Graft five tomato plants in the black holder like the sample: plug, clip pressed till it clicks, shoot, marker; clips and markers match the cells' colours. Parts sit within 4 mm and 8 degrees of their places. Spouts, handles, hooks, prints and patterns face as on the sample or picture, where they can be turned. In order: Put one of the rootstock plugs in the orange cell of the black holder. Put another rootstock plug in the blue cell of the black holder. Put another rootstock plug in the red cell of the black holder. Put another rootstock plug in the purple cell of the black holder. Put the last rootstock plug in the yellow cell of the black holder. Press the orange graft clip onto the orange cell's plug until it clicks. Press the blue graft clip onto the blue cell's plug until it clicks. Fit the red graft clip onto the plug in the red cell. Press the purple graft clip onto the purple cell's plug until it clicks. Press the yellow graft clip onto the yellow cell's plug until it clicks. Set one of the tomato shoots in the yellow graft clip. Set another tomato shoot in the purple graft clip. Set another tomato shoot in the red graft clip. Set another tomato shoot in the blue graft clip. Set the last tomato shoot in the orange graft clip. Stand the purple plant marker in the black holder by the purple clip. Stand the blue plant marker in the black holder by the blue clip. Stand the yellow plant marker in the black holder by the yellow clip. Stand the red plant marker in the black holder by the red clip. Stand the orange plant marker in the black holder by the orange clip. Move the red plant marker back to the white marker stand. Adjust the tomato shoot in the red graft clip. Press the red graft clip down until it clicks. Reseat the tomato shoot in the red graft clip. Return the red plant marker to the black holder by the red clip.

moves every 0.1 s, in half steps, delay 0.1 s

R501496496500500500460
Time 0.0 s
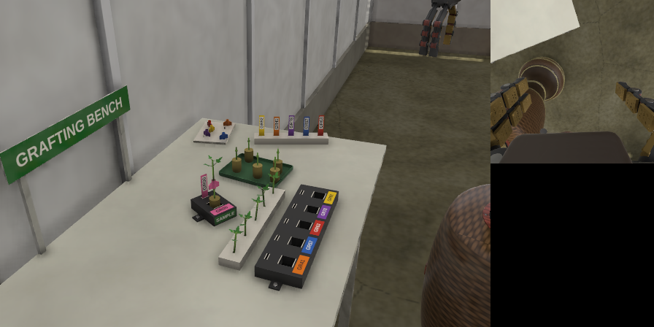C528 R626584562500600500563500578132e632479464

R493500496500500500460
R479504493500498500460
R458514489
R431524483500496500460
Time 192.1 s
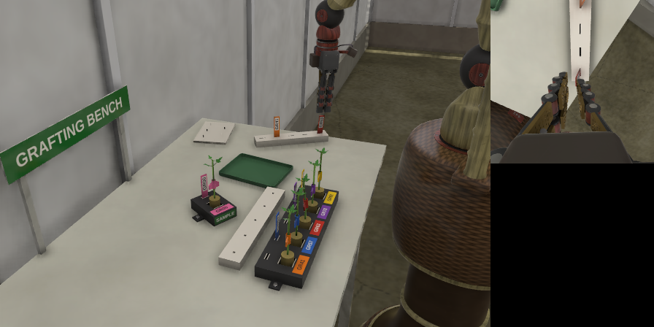C528 R557636596499600499482501598014e612489549

R502518501
hold
R502498499502500499500
hold
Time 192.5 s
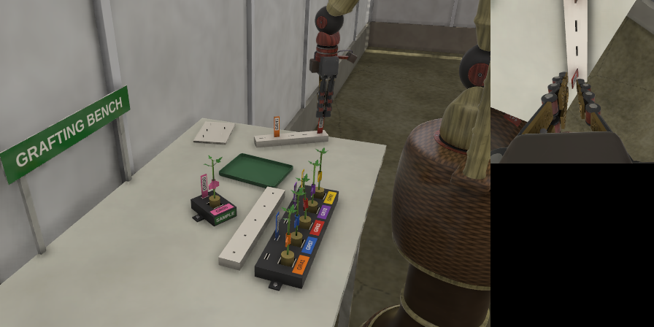C528 R557639596500600500483500599014e610491552

hold
R504496499515500502500
R505496497528500505500
R504502493526500505500
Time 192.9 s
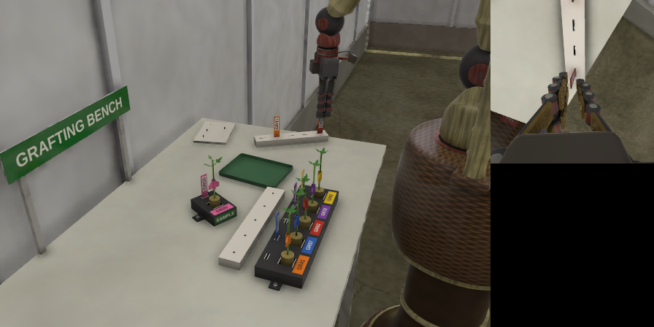C528 R557640597499600506484494598014e610490550

R503512497513500503500
R501518504504500501500
R502516506
R503508503
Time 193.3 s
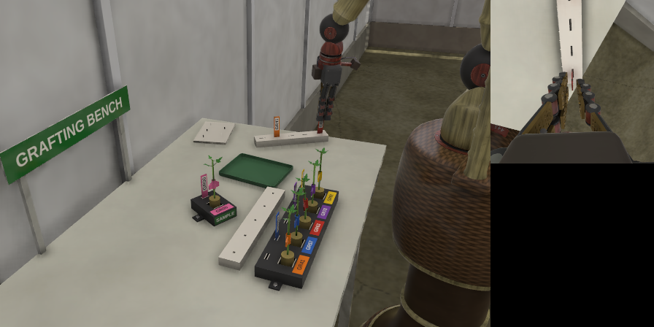C528 R557643596497599516484484597014e611491547

hold
hold
R502496499500500500486
hold
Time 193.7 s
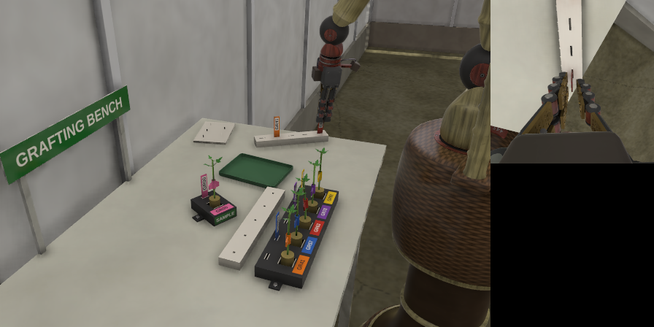C528 R557643596497599516484484597014e611491548

hold
hold
hold
hold
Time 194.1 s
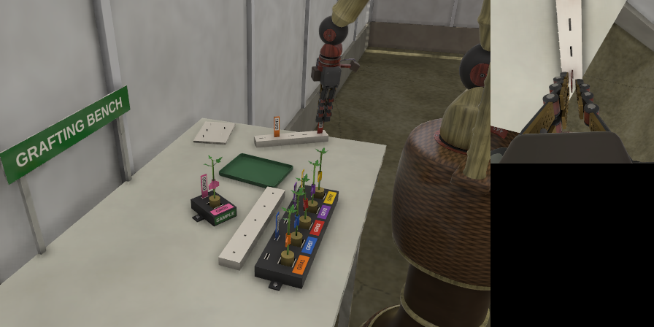C528 R557643596497599515484484597008e610491548

hold
hold
hold
hold
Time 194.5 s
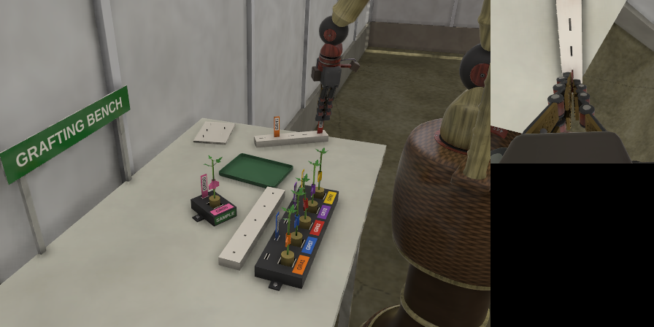C528 R557643596497599515484484597001e610491548

hold
hold
R503482497
R503468495
R503450487500498500500
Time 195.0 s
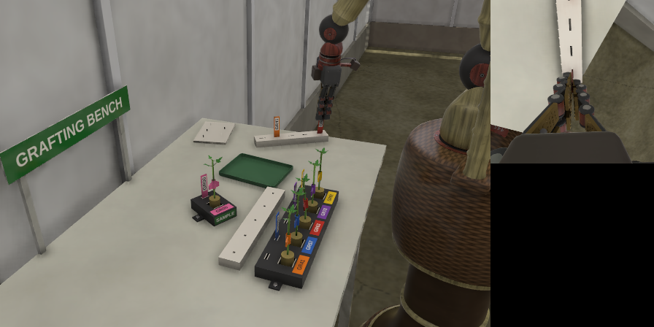C528 R557643596497599515484484597001e611491547

R500446477500496500500
R487446452498490501500
R474456426496482499500
R465468408495476497500
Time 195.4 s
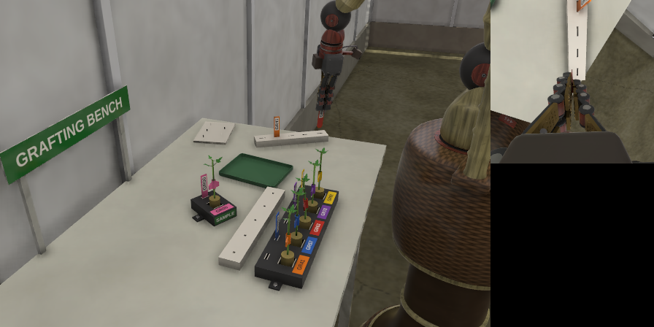C528 R555631589496599515479484596001e617486541

R460476399496474499500
R459482393494472500500
R461482393494472500500
R461480393493472498500
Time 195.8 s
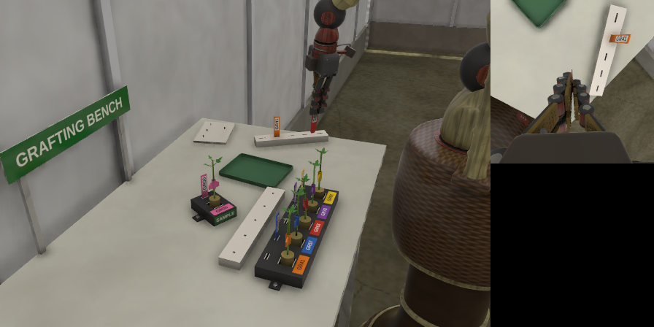C528 R547627568495599513461486591001e620484533

R463480392493472498500
R463482392493472498500
R463482392494472500500
R464482392493472498500
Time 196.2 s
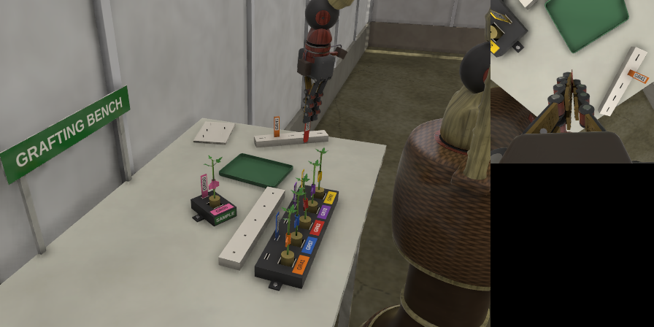C528 R539623546495599509444490582001e619483528

R466480389493472498500
R468482389493474498500
R468482390493474498500
R472482389493472498500
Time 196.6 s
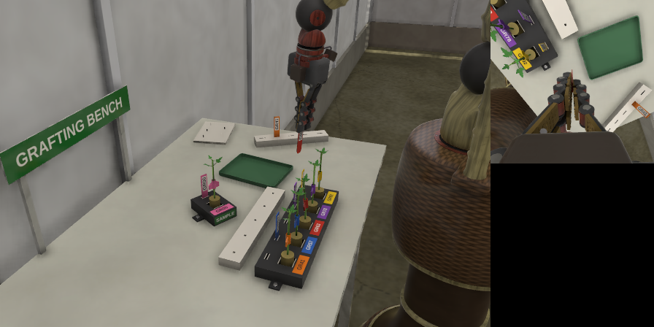C528 R532620523496600506429493570001e616483523

R472480389495472497500
R474480389495472497500
R474484389495474497500
R474490395495476497500
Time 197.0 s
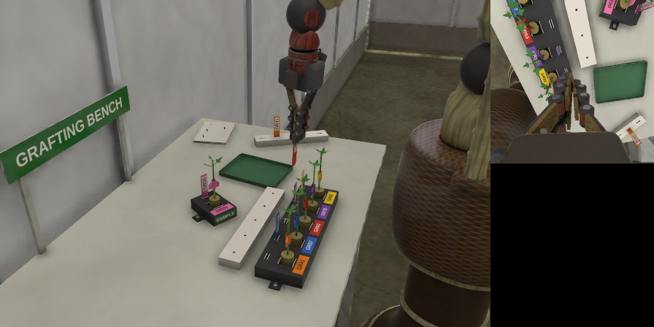C528 R526616501497600503417496555001e611484517

R476496405495476497500
R479508416495478497500
R485520429498482499500
R490540447498488499500
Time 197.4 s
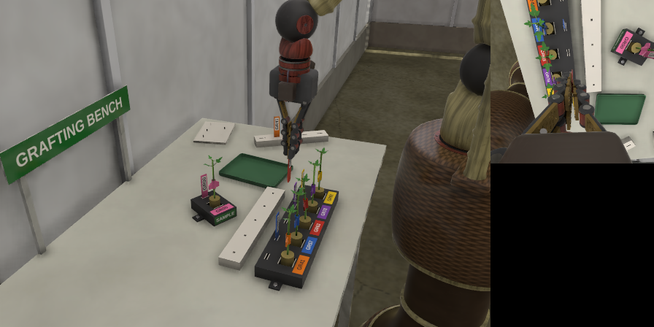C528 R521617482500600501409499541001e604486510

R494556464498492501500
R498568484498496501500
R501568496
R502556501
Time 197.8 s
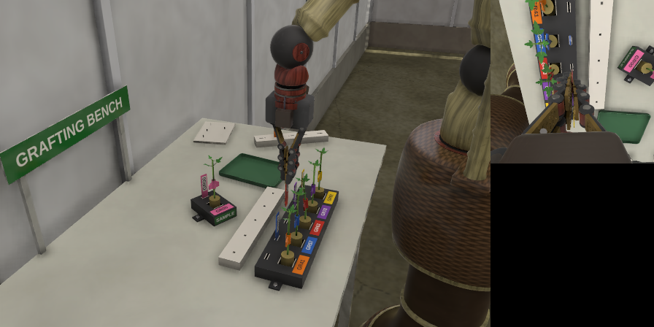C528 R519629475500600500407500537001e596492505

R504540501
R502516499
R504504501
hold
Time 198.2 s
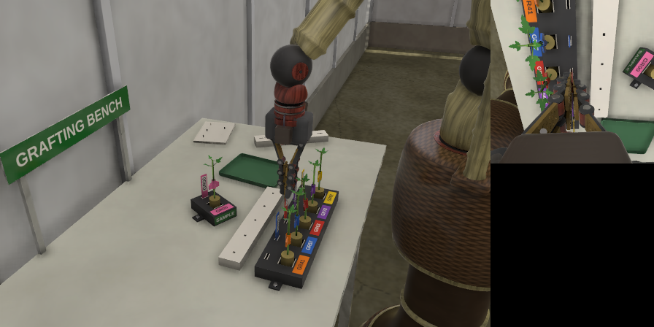C528 R519636475500600500407500537001e592495503

hold
R506506498
R508516498
R506528498
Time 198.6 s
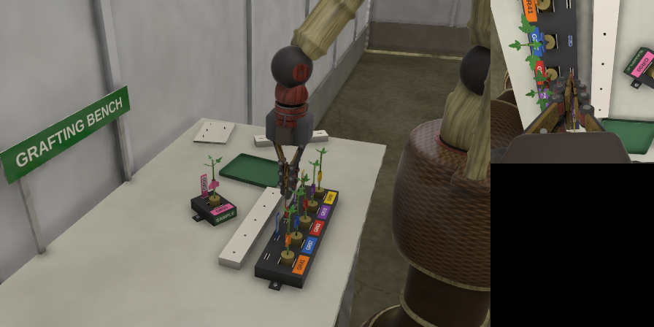C528 R519637475500600500407500537001e592495503

R502530499
R502520501
hold
hold
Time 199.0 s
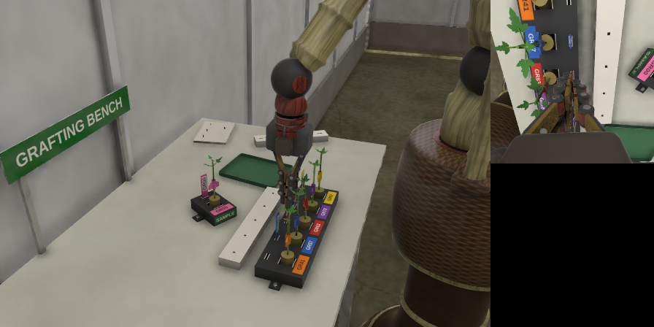C528 R520643475500600500407500537001e589498502

R502498501500500500510
R502498499500500500503
hold
hold
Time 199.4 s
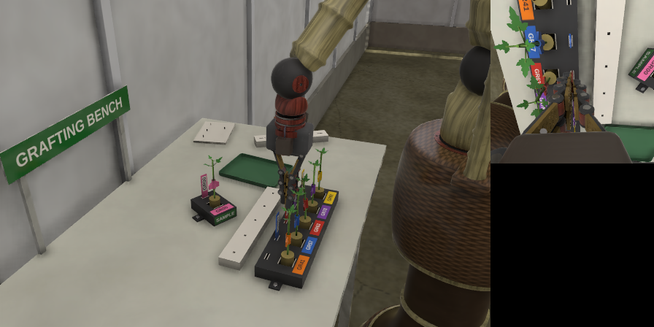C528 R520643475500600500407500537001e589498502

hold
hold
hold
hold
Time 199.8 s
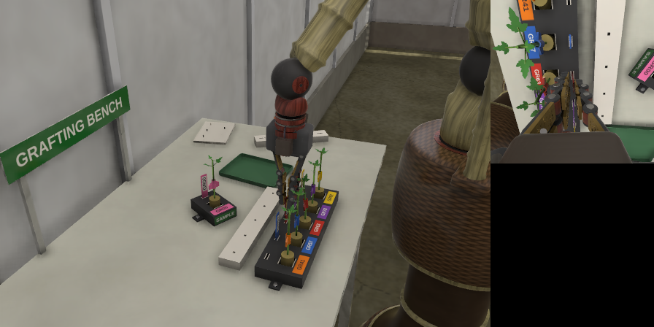C528 R520643475500600500407500537008e589498502

R504484501
R503468503
R500450515500504500500
R497444534500508500506
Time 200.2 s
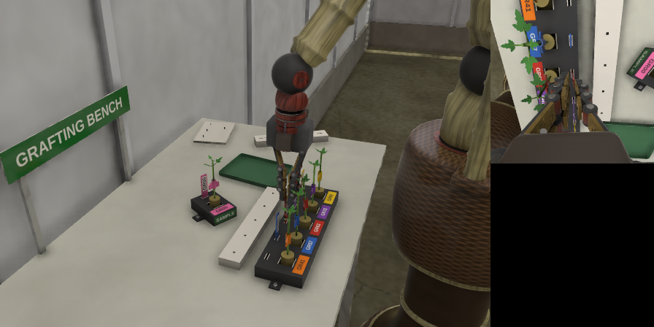C528 R520639475500600500407500537008e590497502

R489456565500516500500
R486474593500522500500
R481490607500526500500
R482494609502526499500
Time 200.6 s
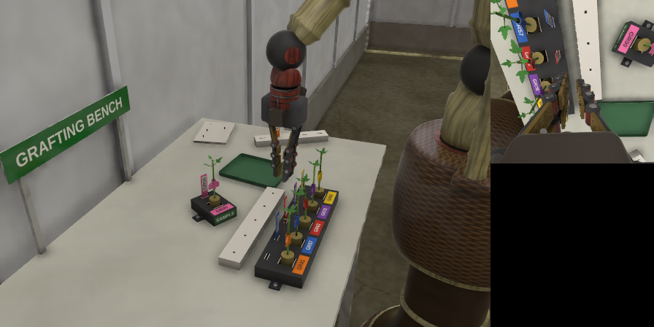C528 R517632490500600499412500548014e594493509

R484496608502526499500
R486496607502526499500
R488496609502526501500
R490496610502528501500
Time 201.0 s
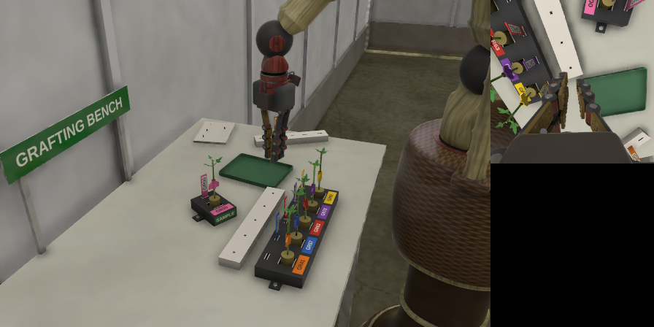C528 R513632512500600499423501564014e592493518

R494496609502528501500
R499496610502528499500
R503496609502526499500
R507496610502526499500
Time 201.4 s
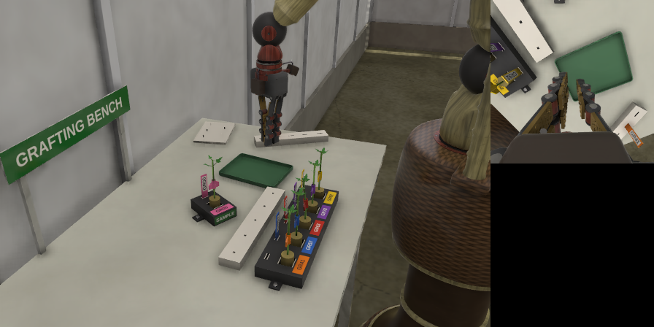C528 R511632535500600499437501578014e591493527

R513496610502526501500
R517496609502528501500
R521496608502528501500
R523496608502526499500
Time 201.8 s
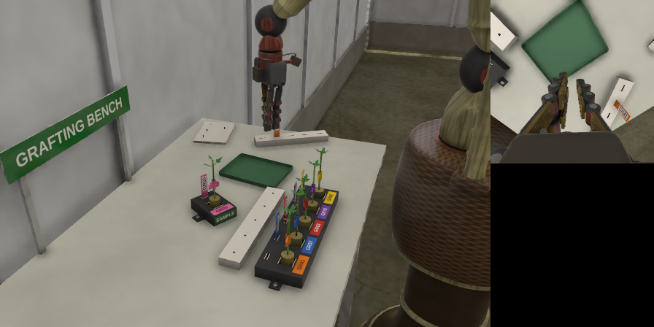C528 R513631558500600499453501588014e591494536

R525496607502526499500
R525498607502526499500
R525500601502526499500
R523504593502524499500
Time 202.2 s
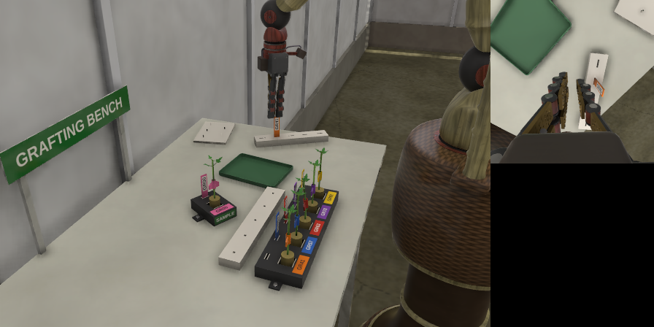C528 R518632580500600499471501596014e592495546

R520518575502518499500
R518530557502514499500
R511534532
R505528511
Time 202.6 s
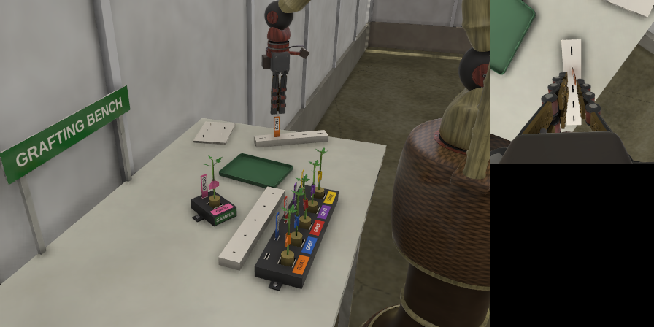C528 R521636595500600499483501599014e591498554

R502516499502500501500
hold
hold
hold
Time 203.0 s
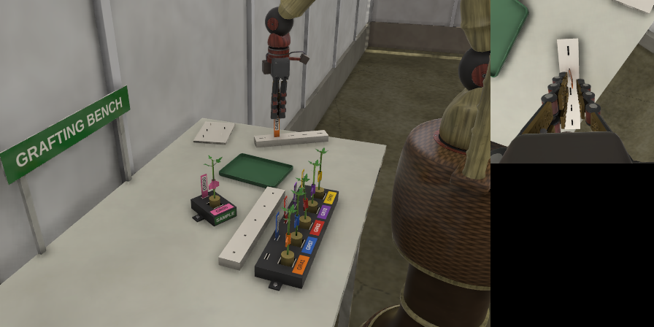C528 R521640595500600500483500599014e589500555

R501496502491500498500
R499496502485500498500
R501504502487500499500
R504514499
